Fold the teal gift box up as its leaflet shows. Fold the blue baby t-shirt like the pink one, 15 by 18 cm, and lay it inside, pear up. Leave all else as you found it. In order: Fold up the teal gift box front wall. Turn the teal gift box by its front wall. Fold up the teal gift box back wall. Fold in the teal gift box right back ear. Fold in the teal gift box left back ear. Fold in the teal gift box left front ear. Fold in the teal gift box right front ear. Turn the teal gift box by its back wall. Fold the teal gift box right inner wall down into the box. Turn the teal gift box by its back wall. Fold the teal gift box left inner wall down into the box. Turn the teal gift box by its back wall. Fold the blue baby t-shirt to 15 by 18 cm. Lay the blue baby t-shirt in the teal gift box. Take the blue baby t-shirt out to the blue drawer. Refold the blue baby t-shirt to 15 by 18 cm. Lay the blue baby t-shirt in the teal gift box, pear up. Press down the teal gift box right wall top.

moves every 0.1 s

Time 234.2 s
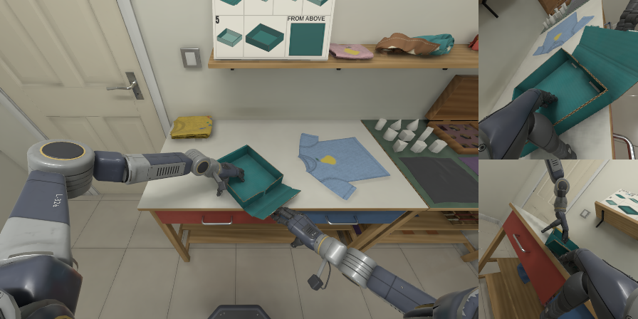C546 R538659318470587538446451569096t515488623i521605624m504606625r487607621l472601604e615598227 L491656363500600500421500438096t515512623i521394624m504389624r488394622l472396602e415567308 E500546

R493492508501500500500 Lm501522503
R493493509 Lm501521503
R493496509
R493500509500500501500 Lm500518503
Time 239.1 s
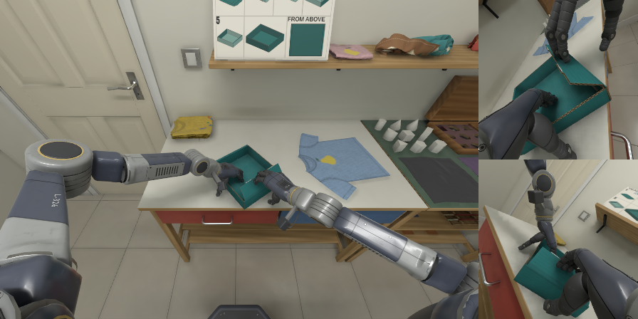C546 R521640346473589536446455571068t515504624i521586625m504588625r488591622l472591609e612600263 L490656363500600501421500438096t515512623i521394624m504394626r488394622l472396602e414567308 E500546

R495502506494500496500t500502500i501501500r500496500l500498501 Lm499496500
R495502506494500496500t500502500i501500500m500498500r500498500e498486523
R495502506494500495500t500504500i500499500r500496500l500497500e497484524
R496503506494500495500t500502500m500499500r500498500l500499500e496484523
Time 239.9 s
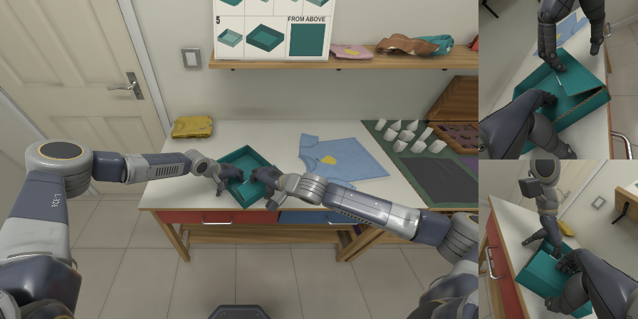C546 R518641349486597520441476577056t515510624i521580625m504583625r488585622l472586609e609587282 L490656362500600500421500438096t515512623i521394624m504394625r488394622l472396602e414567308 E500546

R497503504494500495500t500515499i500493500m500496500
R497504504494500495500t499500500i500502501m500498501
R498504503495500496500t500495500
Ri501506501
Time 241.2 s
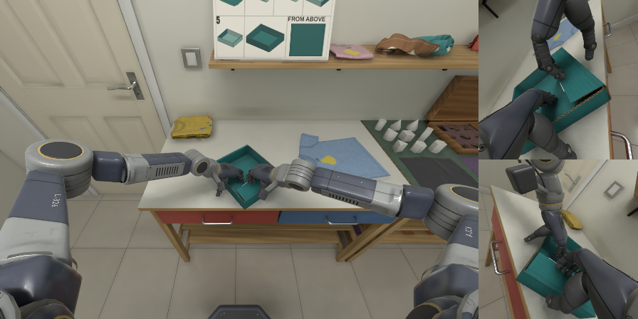C546 R517643351494600508440490579050t515515624i521581625m504579625r488581622l473582609e604580291 L491656362500600500421500438096t515512623i521394624m504394625r488394622l472396602e415567308 E500546

R501508501t500499500i500498500m500500501
R501509500498500498500t500496500i500498500l500499500
R501510500m500500501l500499500
R501509500498500499500 Lm499496500
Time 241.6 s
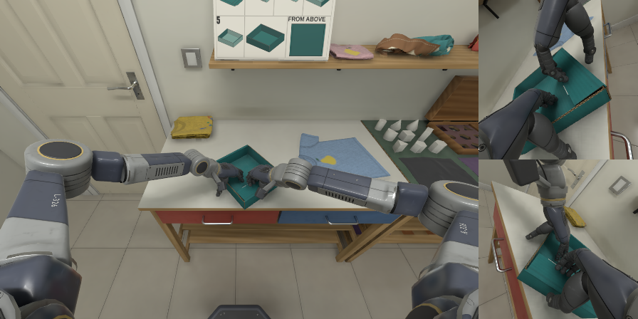C546 R517646352497600506440494580047t515516624i521578625m504578625r488579622l473581609e603580293 L491656362500600501421500438096t515512623i521394624m504394626r488394622l472396602e414567308 E500546

hold
Lm499495500
hold
Rm500502500
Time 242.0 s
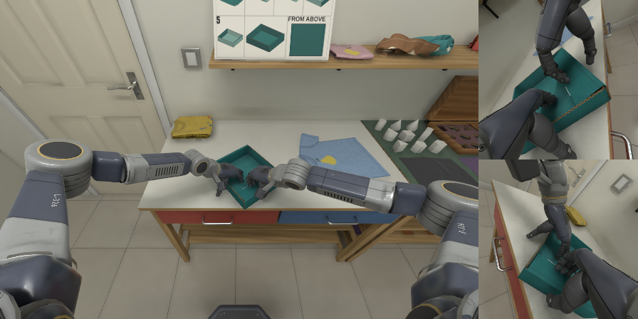C546 R517646352497600505440495580047t515515624i521578625m504577625r488579622l473581609e602580293 L491656362500600500421500438096t515512623i521394624m504394625r488394622l472396602e415567308 E500546

R502503500t500502500i500499500m501500500r500498500l500499500
R502505500t500506500i500497500m500498500
R502507499t501512499i500494500m500496500r500497500l500498500
R502508499t501520496i500490498m500494499l500498500e500500500
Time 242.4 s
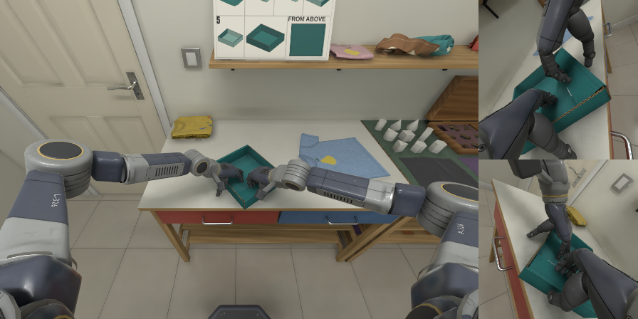C546 R517647351497600505440494580037t516524624i521575625m504577625r488577622l473579609e602580293 L491656362500600500421500438096t515512623i521394624m504394625r488394622l472396602e415567308 E500546

R502508499t501516497i500491498m500493499r500498500l500497500 Lm498496500
R503508499t499493501i500501500m500498500
R503508499t499493502i500501501m500498501r500498500l500497500
R502509499t499492502
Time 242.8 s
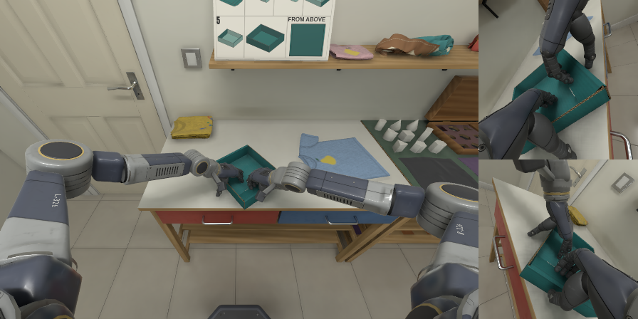C546 R517649351497600505440494579037t515521624i521574625m504574625r488575622l473576609e602581293 L491656362500600500421500438096t515512623i521394624m504393625r488394622l472396602e415567308 E500546

R503508499t500500501m500501500r500494500l500495500
R503508499t501508498i500497499m500501500
R503508499t501509498 Lm499496501
R503508498m500499501
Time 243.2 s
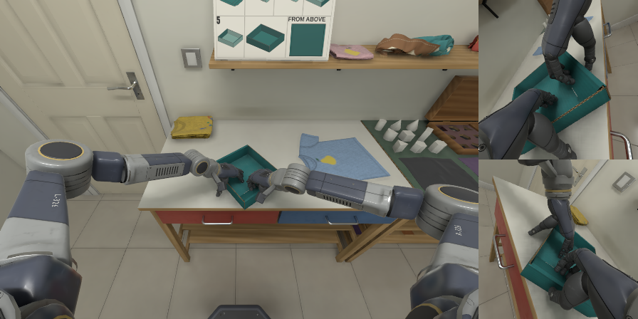C546 R517650351497600505440494579032t515527623i521572625m504575625r488570622l473572609e602582293 L491656362500600500421500438096t515512623i521394624m504393625r488394622l472396602e415567308 E500546

R503508498m500498500l500499500
Ri500497500
Rt500502500r500498500l500499500
Rl500499500
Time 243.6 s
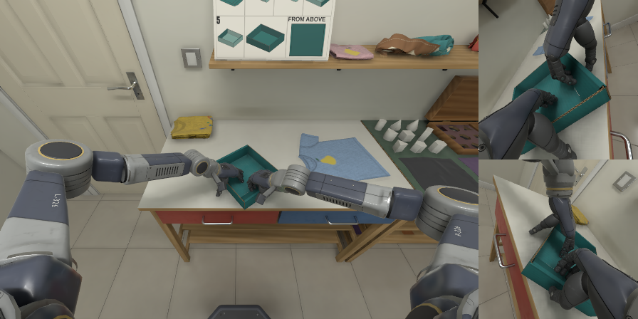C546 R517651351497600505440494579029t515528623i521571625m504573625r488570622l473571609e602582292 L491656362500600500421500438096t515512623i521394624m504393625r488394622l472396602e415567308 E500546

Rm500499500
hold
Rt500502500i500497500m500498500l500499500
R503506499498500499500
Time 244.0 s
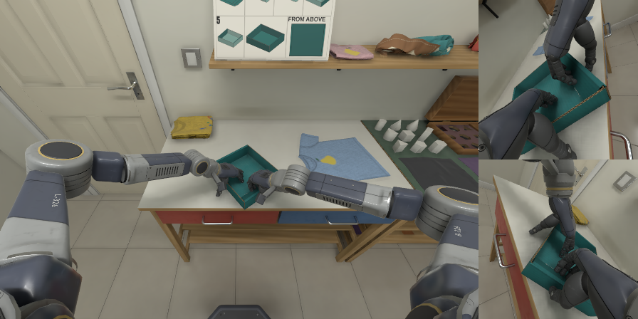C546 R517651351497600505440494579029t515528623i521571625m504573625r488569622l473570609e602582292 L491656362500600500421500438096t515512623i521394624m504393625r488394622l472396602e415567308 E500546

R503507499 Lm499497502
R503507499498500498500m500499500r500498500
R502507499
R502508499498501498500
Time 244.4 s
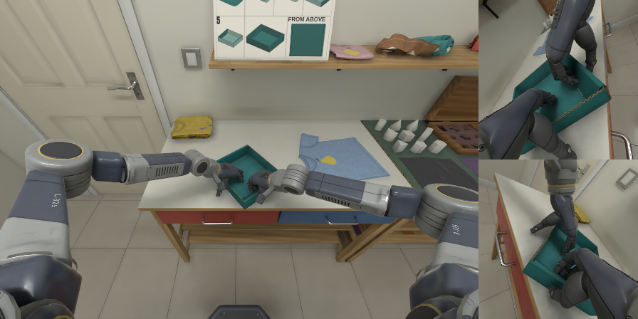C546 R517652351498600503439497579026t515529623i521570625m504572625r488568622l473570609e602582293 L491656362500600500421500438096t515512623i521394624m504394626r488394622l472396602e415567308 E500546

hold
R503506499498500499500t500503500i500497500m500498500l500498500
R503506498
R503506498 Lm498496500
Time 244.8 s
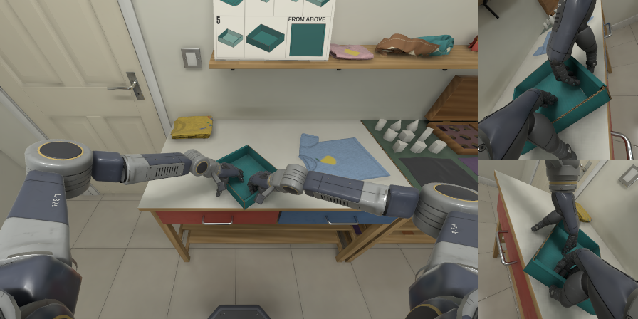C546 R518653350499600502439498580024t515531624i521569625m504570625r488568622l473568609e601582294 L491656362500600500421500438096t515512623i521394624m504394626r488394622l472396602e415567308 E500546

R503506498498500499500t500503499i500497500r500499500l500498500
R503506498m500499500r500498500l500499500
Rt500503500i500496500m500498500l500498500
R503505498t500503499i500496499
R504504498t500505499i500495499m500498500r500498499
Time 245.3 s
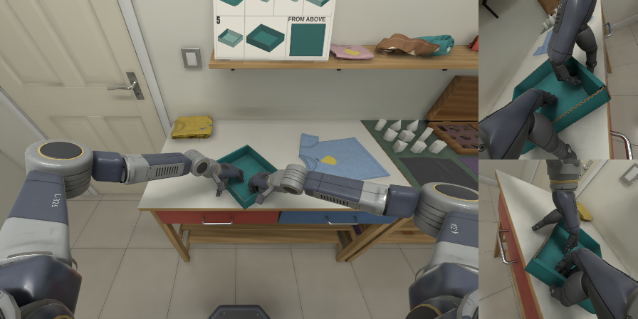C546 R518654350500600501439499579021t515533623i521568625m504569625r488567622l473566609e601582294 L491656362500600500421500439096t515512623i521394624m504393625r488394622l472396602e415567308 E500546

R504504498500500500500t500506498i500493498m500497499r500497499l500499500
Rt500507498m500496499
Rt501507498i499492498
R504503497t501508498i499492498
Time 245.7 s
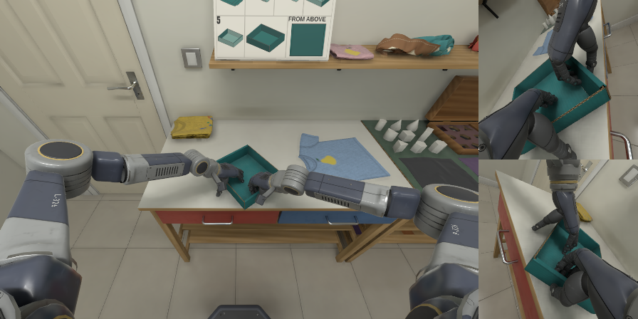C546 R518654350499600502439498579019t516534623i521568625m504569625r488567621l473565609e602582293 L491656362500600500421500439096t515512623i521394624m504393625r488394622l472396602e415567308 E500546

R504503497500501500500t501509497i499491498m500496499
Rt501510497i500490498
Rt501510497i500489498m500495499r500496499
Rt501511496m500494498
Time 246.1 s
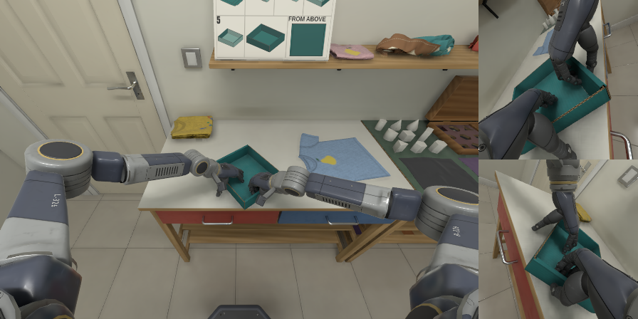C546 R518654349499600502440497580018t515535623i521568625m504569625r487567622l473565609e602583292 L491656362500600500421500439096t515512623i521394624m504393625r488394622l472396602e415567308 E500546

Rt501512496i499488497
Rt501513496 Lm499497501
Rt502515495i499486496m500493498r501496499l500499500
Rt502516494
Rt502517494i500485496m501493498r500495499l500499500
Rt502518493m501492497
Rt502519492i500484495
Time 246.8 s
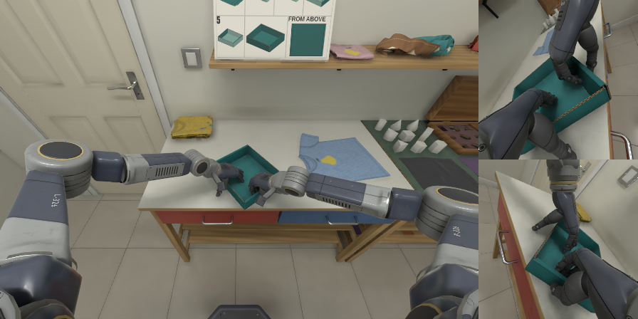C546 R518654349499600502440497580016t515536623i521567625m504567625r487566622l473564609e602583292 L491656362500600500421500438096t515512623i521394624m504394625r488394622l472396602e415567308 E500546

hold
Rt502521491i499483494r501494498 Lm498497502
hold
Rt503523490i499482494m500491497
Lm498496501
Rt503525489i499481494
hold
Rt503527488i499480494m500490497 Lm498496500
hold
Rt504528486i500479492m501490496
Rt504529486i500478492m501489496
Rt504530485
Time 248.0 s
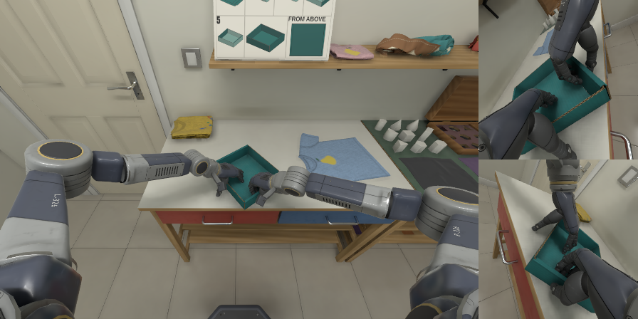C546 R518653349499600502440497580016t516536623i522566625m504567625r488566621l473564609e602583292 L491656362500600500421500439096t515512623i521394624m504394625r488394622l472396602e415567308 E500546

Rt504531484i498478491r500494498
hold
Rt504532483i498477491m500488495
hold
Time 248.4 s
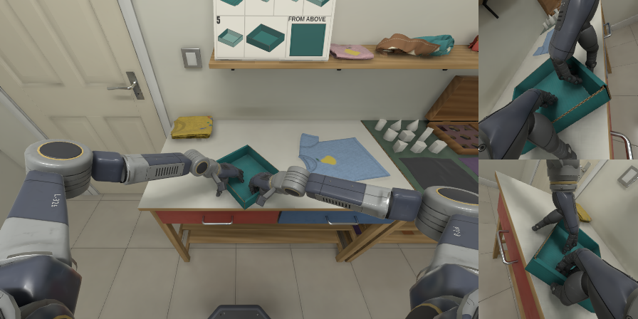C546 R518654349499600502439497580015t515536623i520566625m504567625r487566621l473564609e602583292 L491656362500600500421500439096t515512623i521394624m504393625r488394622l472396602e415567308 E500546

hold
hold
hold
hold
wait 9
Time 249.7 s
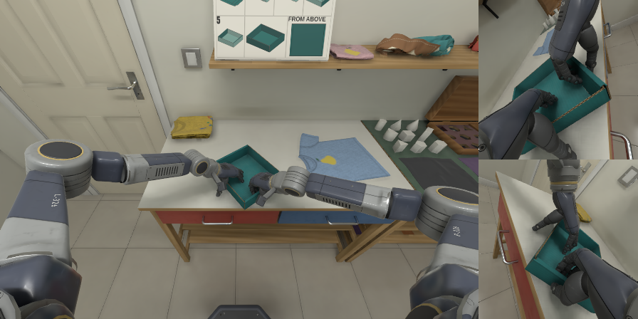C546 R518654349499600502439497579015t515536623i520566625m504567625r487566621l473564609e602583292 L491656362500600500421500439096t515512623i521394624m504393625r488394622l472396602e415567308 E500546

hold
hold
hold
hold
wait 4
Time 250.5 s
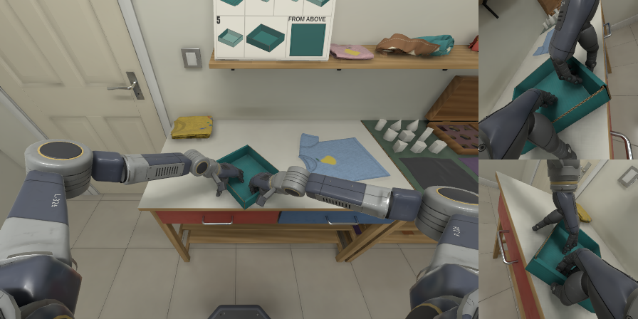C546 R518654349499600502439497579015t515536623i520566625m504567625r487566621l473564609e602583292 L491656362500600500421500439096t515512623i521394624m504393625r488394622l472396602e415567308 E500546

hold
hold
hold
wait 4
Rt504531484i501476491
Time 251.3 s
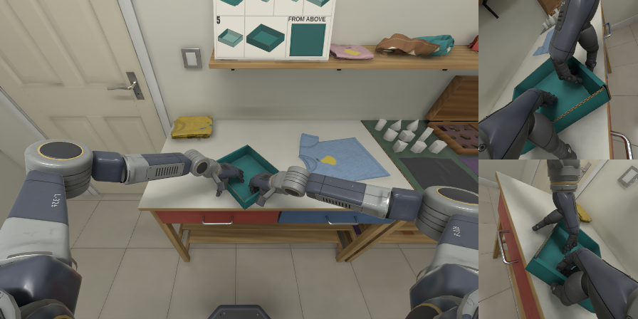C546 R518654349499600502439497579015t515536623i520566625m504567625r487566621l473564609e602583292 L491656362500600500421500439096t515512623i521394624m504393625r488394622l472396602e415567308 E500546

hold
hold
hold
Ri497479491
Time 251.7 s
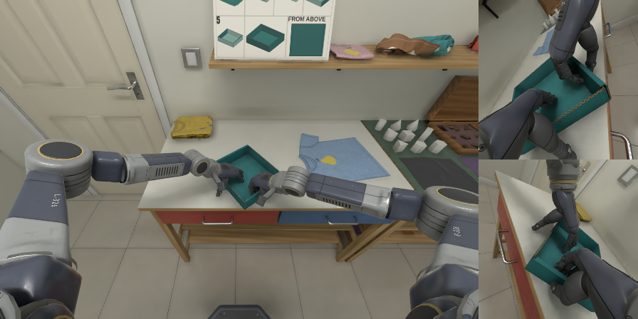C546 R518654349499600502440497580012t516537622i523564625m504565624r488564621l473564609e602583292 L491656362500600500421500439096t515512623i521394624m504394625r488394622l472396602e415567308 E500546

Lm499496500
hold
hold
Rt504532484i498478491m500489496l500498500 Lm499497501
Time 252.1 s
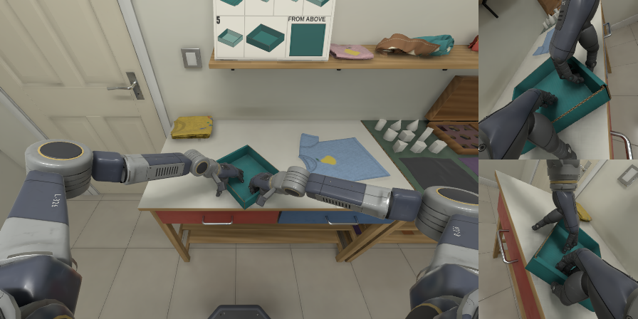C546 R518654349499600502440498580011t516538622i522563624m504564624r488563620l473564609e602583292 L491656362500600500421500438096t515512623i521394624m504393624r488394622l472396602e415567308 E500546

hold
hold
hold
Lm499497502
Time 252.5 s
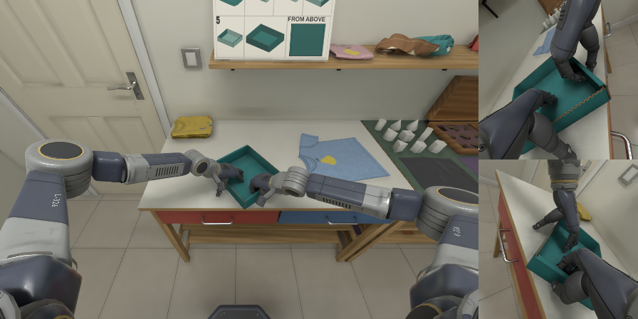C546 R519654349499600502440498580003t516541622i522559623m504560623r488561620l473562609e602583292 L490656362499600500421500438096t515512623i521394624m504393625r488394622l472396602e414567308 E500546

Ri498481492m501492497r500497500l500498500
hold
R500500501
Rt503529485i497481492r501496499
R500500501
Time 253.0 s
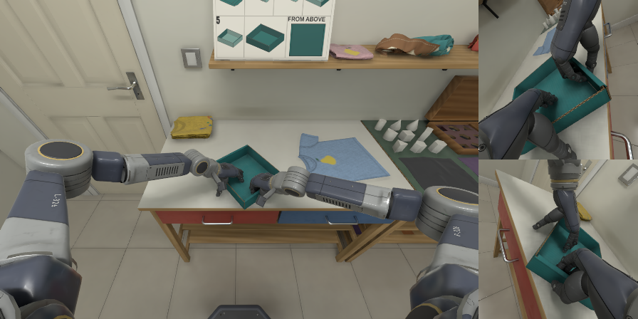C546 R519654349499600502440498580003t516541622i521559624m505560623r488560620l473561609e602583292 L491656362500600500421500438096t515512623i521394624m504394625r488394622l472396602e414567308 E500546

hold
hold
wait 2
Rt505530484i502480491
hold
